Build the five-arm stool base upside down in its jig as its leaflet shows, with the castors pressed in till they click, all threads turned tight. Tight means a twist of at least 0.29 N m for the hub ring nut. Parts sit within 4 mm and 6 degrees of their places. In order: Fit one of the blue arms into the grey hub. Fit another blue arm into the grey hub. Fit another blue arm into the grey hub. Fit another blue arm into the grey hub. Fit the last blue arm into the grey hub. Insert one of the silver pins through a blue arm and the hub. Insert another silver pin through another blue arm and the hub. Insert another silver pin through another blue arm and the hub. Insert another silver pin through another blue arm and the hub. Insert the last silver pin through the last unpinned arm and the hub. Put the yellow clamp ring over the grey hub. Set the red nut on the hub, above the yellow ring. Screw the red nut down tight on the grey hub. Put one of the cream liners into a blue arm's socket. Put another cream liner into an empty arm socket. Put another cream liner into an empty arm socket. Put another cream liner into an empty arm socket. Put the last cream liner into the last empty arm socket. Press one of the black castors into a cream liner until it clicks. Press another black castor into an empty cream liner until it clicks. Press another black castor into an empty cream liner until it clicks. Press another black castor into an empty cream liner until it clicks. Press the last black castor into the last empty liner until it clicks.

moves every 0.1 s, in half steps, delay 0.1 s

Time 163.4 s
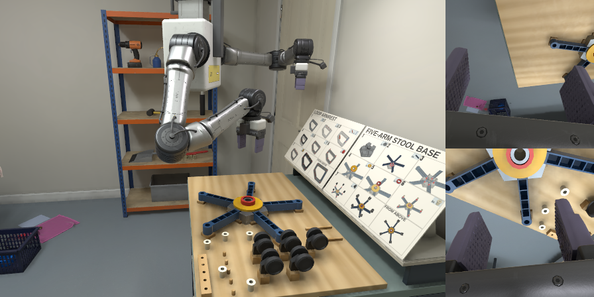C517 R522577496500600500575500434066e458561455 L587529584500600500480500402094e575497664

R506498501500494500500
R511496502502488499500
R517492503502482499500
R523488506501474497500e532488486
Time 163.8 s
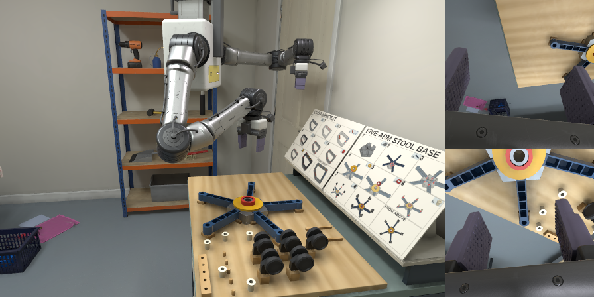C517 R524577496500600501579500439066e461560455 L587529584500600500480500402094e575497664

R526486506501468497500e537482480
R531482506502462499500e541480479
R533480506503458498500e547478480
R538476506502454496500e549472479
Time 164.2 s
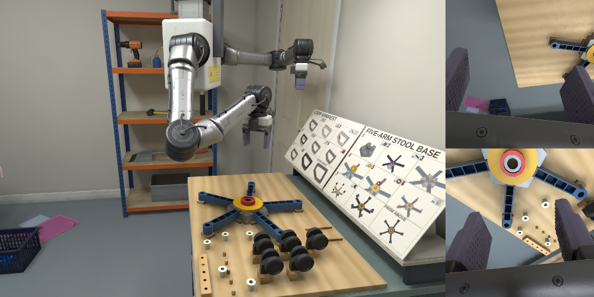C517 R530573498501600502592499462066e470556450 L587529584500600500480500402094e575497664

R538474503501450497500e552468477
R540470502499446498500e555460475
R539468500499444498500e555456475
R537464497499444498500e552450474
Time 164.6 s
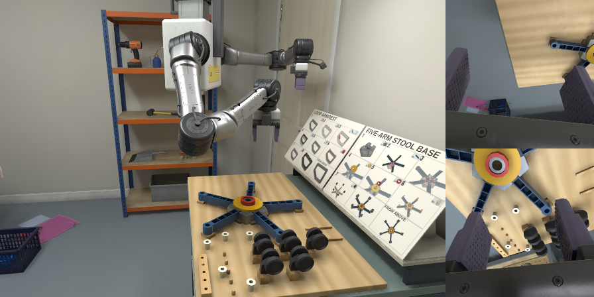C517 R538567499502600502600498500066e482548445 L587529584500600500480500402094e575497664

R536464493497444499500e550444474
R536460493497444499500e548440475
R535458488497444499500e545434477
R532456486496446501500e538434477
